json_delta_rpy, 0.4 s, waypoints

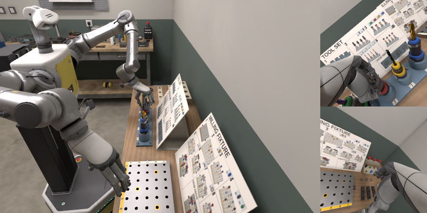R 413 -617 295, 0 0 -100, 81 -59 0, 104, tips 9 -10 133, 25 112 135, 7 113 135, -11 113 131. L 521 -4 129, 0 0 -100, -98 20 0, 34, tips 14 -25 134, 25 -76 135, 6 -75 135, -11 -70 131. Base. Camera 524 -953 735, 8 83 -55, 100 -10 0

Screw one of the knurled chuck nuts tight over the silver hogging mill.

{"right": {"position": {"x": 0.2, "y": -0.6, "z": -0.6}}, "left": {"position": {"x": 0.7, "y": -0.3, "z": -0.9}, "rotation": {"roll": -0.2, "pitch": 0.2, "yaw": -39.6}, "grip": 0.18, "thumb": {"thumb_x": -0.9, "thumb_y": -21.5, "thumb_z": -5.1}, "index": {"index_x": -1.7, "index_y": 13.3, "index_z": -2.8}, "middle": {"middle_x": 0.1, "middle_y": 6.1, "middle_z": -1.7}}, "base": {"forward": 0.1, "left": 0.0, "turn_left": 0.0}}
